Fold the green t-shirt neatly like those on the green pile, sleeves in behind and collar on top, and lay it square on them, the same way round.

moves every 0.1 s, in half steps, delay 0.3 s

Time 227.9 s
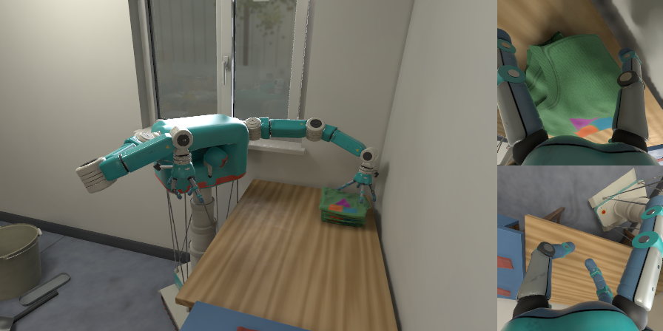C522 R446622484500600500568500573026t500480623i596500608m500520623r404500608e382595463 L639665568490599493596508472126t500573623i598500606m500399604r400500604e587593611

L499518502497500503500
L499516502
L499512502
L500508500
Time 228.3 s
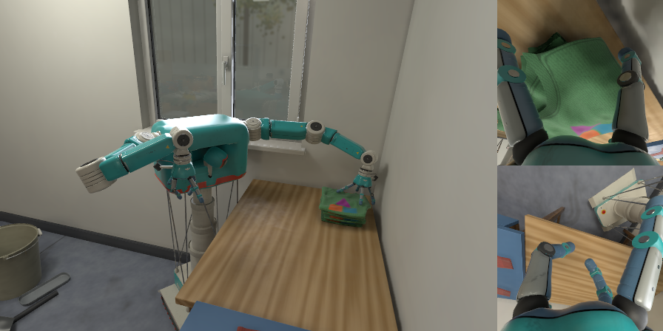C522 R446622484500600500568500573026t500480623i596500608m500520623r404500608e382595463 L639669568487599490596510472126t500573623i598500606m500399604r400500604e587597611

L500506500
hold
hold
hold
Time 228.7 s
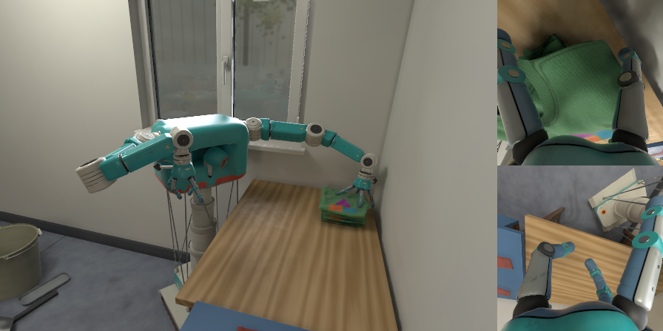C522 R446622484500600500568500573026t500480623i596500608m500520623r404500608e382595463 L639673568486598489595510472126t500573623i598500606m500399604r400500604e586600610

Lt500512493
Lt500501500
Lt500503498
Lt500495502
Lt500497501
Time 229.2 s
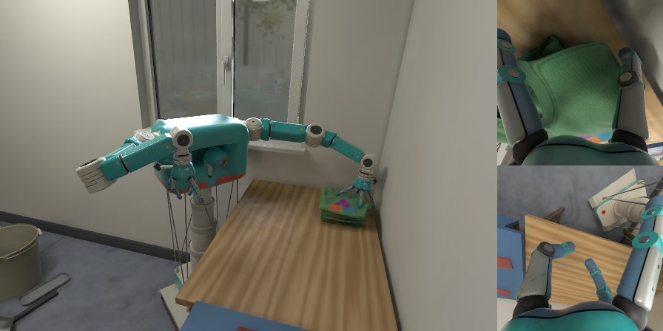C522 R446622484500600500568500573026t500480623i596500608m500520623r404500608e382595463 L639673568486598489595510472126t500575622i598500606m500399604r400500604e586600609

Lt500496502
Lt500497501
Lt500498501
hold
Lt500499500
